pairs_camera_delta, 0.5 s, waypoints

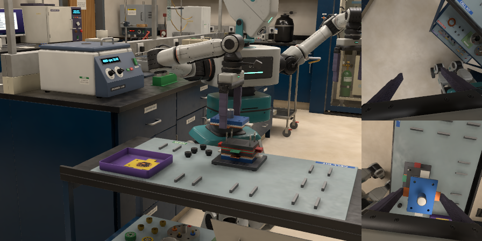R 167 0 1481, -1 97 24, -43 21 -88, 123. L 712 -180 1853, -1 97 24, -92 9 -39, 128. Base. Camera 521, 1 -97 -24

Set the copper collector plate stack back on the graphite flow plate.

R: position x=+42 y=+18 z=+22 rotation rx=+0.1 ry=+0.0 rz=-0.2 grip=-14 | L: position x=+0 y=+0 z=+1 rotation rx=+0.0 ry=+0.0 rz=+0.1 | base forward=+0 left=+0 turn_left=+0.0
